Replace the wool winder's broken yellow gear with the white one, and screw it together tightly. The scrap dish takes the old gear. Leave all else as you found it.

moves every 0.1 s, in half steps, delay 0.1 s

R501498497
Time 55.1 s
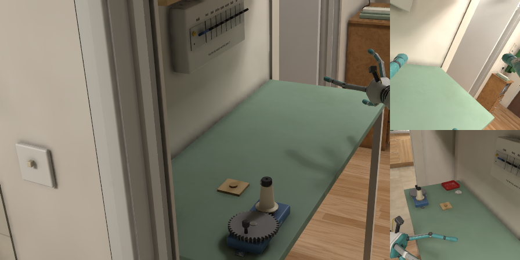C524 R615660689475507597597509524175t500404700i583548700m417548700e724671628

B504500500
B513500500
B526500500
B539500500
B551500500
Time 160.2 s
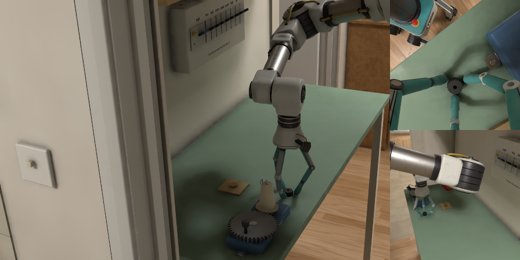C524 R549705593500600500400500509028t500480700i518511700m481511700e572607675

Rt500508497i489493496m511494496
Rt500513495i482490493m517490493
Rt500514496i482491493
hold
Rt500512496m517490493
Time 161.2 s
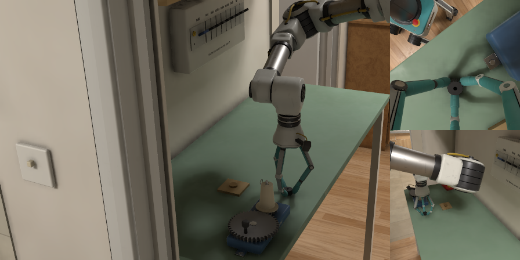C524 R549705593500600500400500508020t500485699i514508699m485509699e572607675

R478398455502458499500
R465400432502446499500
R454408416502440499500
R451416406500436500500
R450420404500434500500
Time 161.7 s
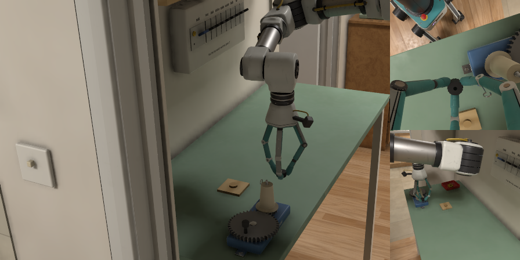C524 R543684582500600500404500473020t500485699i514508699m485509699e563597668

R450426404500434500500
R453440410500438500500
R465476432500456500500
R481510460501474502500
R497524486
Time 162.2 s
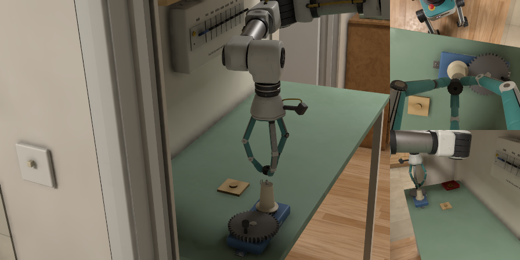C524 R532672564501600500424501435020t500485699i514508699m485509699e551590650

hold
R502502499498498501500
hold
hold
hold
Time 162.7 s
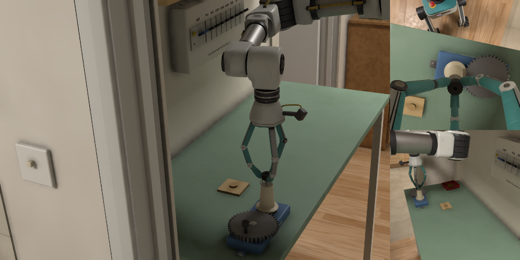C524 R532675563500600500426500432020t500485699i514508699m485509699e551592649

hold
R504502498
R504506498
R504510498
R502510499
R502510499
R504510498
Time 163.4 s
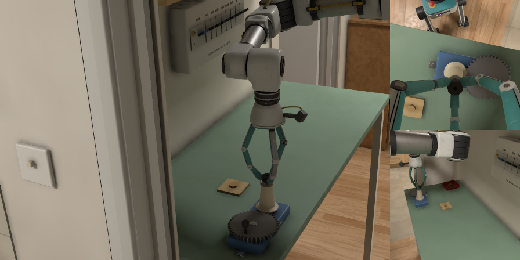C524 R532676563500600500426500432020t500485699i514508699m484509699e551593649

hold
hold
Rt500510497m519490493
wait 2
R504500498500504500500
R504500498500512500500
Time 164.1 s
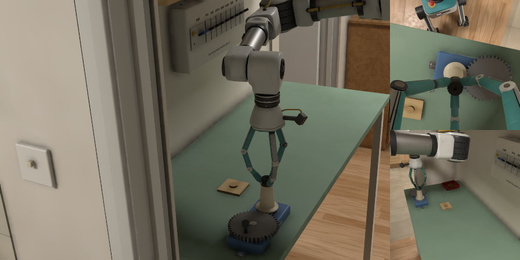C524 R532678563500600500426500432020t500485699i513509699m484509699e551594649

R503500496500548500500
R503500496500586500500
R502500495500616500500
R502500495500628500500
R502500495500630500500
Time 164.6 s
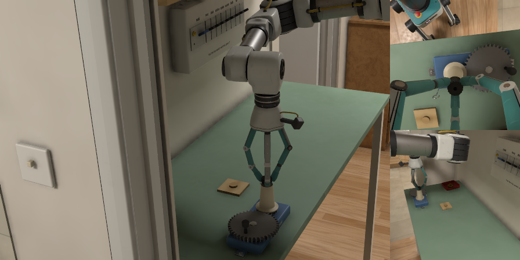C524 R532678563500600500406500467020t500485699i514508699m485509699e551595649

R502500495500632500500
R500500496500632500500
R500500496500632500500
R500500496500632500500
R501500497500632500500
